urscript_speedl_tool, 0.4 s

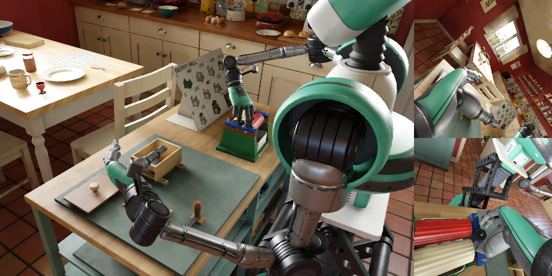R 166 586 1087, 0 100 1, 43 1 -90, 41, tips 15 20 124, 24 75 125, 6 76 125, -10 40 63, -21 39 58. L -137 416 620, 23 -8 97, 96 -12 -24, 96, tips 15 12 123, 21 -106 124, 4 -106 125, -13 -107 122, -28 -104 102. Base. Camera 738, 3 52 85, 100 -5 0

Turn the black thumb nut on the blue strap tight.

speedl(in_tool([0.000, -0.001, 0.000, 0.00, -0.01, -1.93]), a=5) # right
rq_move(145) # right
set_thumb([0.000, 0.000, 0.000]) # right
set_index([0.000, 0.000, 0.000]) # right
set_middle([0.000, 0.000, 0.000]) # right
set_ring([0.000, -0.001, 0.007]) # right
set_little([0.000, 0.000, 0.000]) # right
speedl(in_tool([0.000, 0.000, 0.000, 0.00, 0.00, 0.00]), a=5) # left
rq_move(0) # left
set_thumb([0.000, 0.000, 0.000]) # left
set_index([0.000, 0.000, 0.000]) # left
set_middle([0.000, 0.000, 0.000]) # left
set_ring([0.000, 0.000, 0.000]) # left
set_little([0.000, 0.000, 0.000]) # left
set_base([0.000, 0.000, 0.000])
